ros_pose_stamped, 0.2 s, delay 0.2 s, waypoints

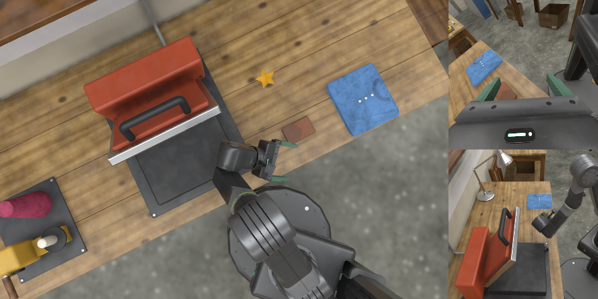R 196 -329 160, -81 -20 -55, -8 97 -23, 99. Camera 364 -219 1281, 4 -7 -100, -95 -32 -1
pose: {position: {x: 0.1962, y: -0.3293, z: 0.1597}, orientation: {x: -0.016, y: -0.882, z: 0.123, w: 0.456}}
gripper: {position: 0.0990}

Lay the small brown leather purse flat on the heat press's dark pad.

pose: {position: {x: 0.1972, y: -0.3743, z: 0.1266}, orientation: {x: 0.135, y: -0.873, z: 0.153, w: 0.443}}
